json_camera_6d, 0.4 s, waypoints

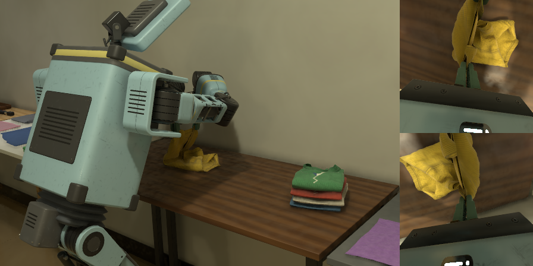R -16 -28 1987, -13 92 38, -75 -34 57, 4. L -99 3 1888, 2 85 53, 76 33 -56, 5. Base. Camera 1408, -5 -97 -26
{"right": {"position": [-0.016, -0.028, 1.987], "rotation": [-0.651, 0.209, -0.730, -0.748, -0.341, 0.570], "gripper": 0.004}, "left": {"position": [-0.099, 0.003, 1.888], "rotation": [0.654, -0.413, 0.634, 0.756, 0.334, -0.563], "gripper": 0.005}, "base": [0.000, 0.000, 0.000]}

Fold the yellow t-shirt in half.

{"right": {"position": [0.019, 0.000, 1.968], "rotation": [-0.650, 0.208, -0.731, -0.731, -0.435, 0.526], "gripper": 0.001}, "left": {"position": [-0.063, 0.030, 1.868], "rotation": [0.663, -0.409, 0.627, 0.746, 0.422, -0.515], "gripper": 0.006}, "base": [0.000, 0.000, 0.001]}
